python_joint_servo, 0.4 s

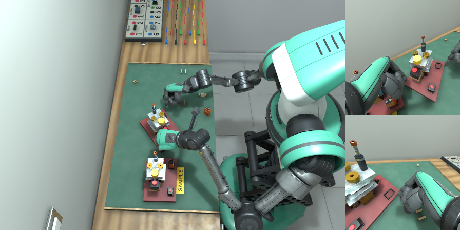R joints 29 22 -22 125 5 -95 72, 532 -142 59, 28 34 -90, 82 -58 4, 0, tips 21 44 80, 18 48 125, 7 44 74, -10 40 66, -22 39 60. L joints 47 29 -31 119 38 -84 48, 531 58 113, 7 -36 -93, -99 10 -11, 0, tips 21 -44 80, 17 -48 124, 6 -44 75, -10 -40 66, -22 -38 60. Torso joints 218. Base. Camera 485 662 1157, 2 -57 -82, -100 -3 0
right.servo_j([0.508, 0.382, -0.381, 2.187, 0.084, -1.658, 1.249])
right.gripper.move(0.000)
right.move_thumb(0.021, 0.044, 0.080)
right.move_index(0.018, 0.048, 0.125)
right.move_middle(0.007, 0.044, 0.074)
right.move_ring(-0.010, 0.040, 0.066)
right.move_little(-0.022, 0.039, 0.060)
left.servo_j([0.828, 0.511, -0.533, 2.072, 0.660, -1.474, 0.838])
left.gripper.move(0.000)
left.move_thumb(0.021, -0.044, 0.080)
left.move_index(0.017, -0.048, 0.124)
left.move_middle(0.006, -0.044, 0.075)
left.move_ring(-0.010, -0.040, 0.066)
left.move_little(-0.022, -0.038, 0.060)
torso.move(0.218)
base.move(0.000, 0.000, 0.000)

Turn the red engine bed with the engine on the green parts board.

right.servo_j([0.490, 0.381, -0.401, 2.178, 0.053, -1.660, 1.265])
right.move_index(0.017, 0.048, 0.124)
right.move_little(-0.022, 0.038, 0.060)
left.servo_j([1.001, 0.499, -0.610, 1.817, 0.883, -1.433, 0.338])
left.move_index(0.018, -0.048, 0.125)
left.move_middle(0.007, -0.043, 0.074)
left.move_little(-0.022, -0.039, 0.060)
